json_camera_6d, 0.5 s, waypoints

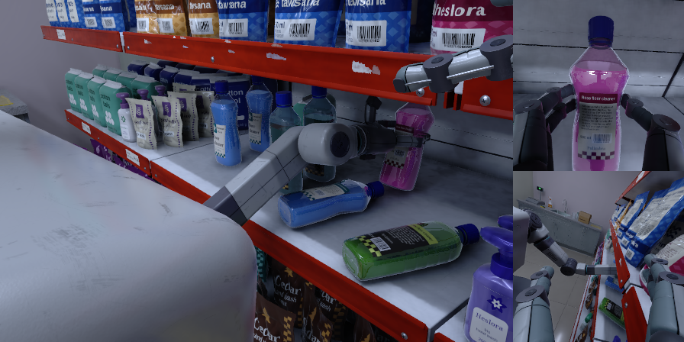R 156 -108 322, -62 -11 78, 65 -62 43, 126, tips 0 -75 146, 12 74 147, -12 74 147. L 319 -79 922, 82 -13 56, 57 28 -77, 61, tips 0 39 146, 12 -41 147, -12 -37 147. Camera 422, -6 -92 -38
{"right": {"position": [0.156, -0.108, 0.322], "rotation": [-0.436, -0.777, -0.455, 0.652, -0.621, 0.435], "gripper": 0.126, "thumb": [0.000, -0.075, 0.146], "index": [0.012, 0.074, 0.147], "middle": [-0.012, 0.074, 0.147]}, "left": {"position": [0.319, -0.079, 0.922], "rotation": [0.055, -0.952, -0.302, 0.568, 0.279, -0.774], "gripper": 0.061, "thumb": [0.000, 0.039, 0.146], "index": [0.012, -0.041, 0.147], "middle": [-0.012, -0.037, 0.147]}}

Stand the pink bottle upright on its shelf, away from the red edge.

{"right": {"position": [0.155, -0.108, 0.321], "rotation": [-0.437, -0.776, -0.455, 0.652, -0.622, 0.434], "gripper": 0.126, "thumb": [0.000, -0.075, 0.146], "index": [0.012, 0.074, 0.147], "middle": [-0.012, 0.074, 0.147]}, "left": {"position": [0.295, -0.065, 0.926], "rotation": [0.056, -0.951, -0.303, 0.572, 0.280, -0.771], "gripper": 0.045, "thumb": [0.000, 0.031, 0.145], "index": [0.012, -0.036, 0.146], "middle": [-0.012, -0.030, 0.146]}}
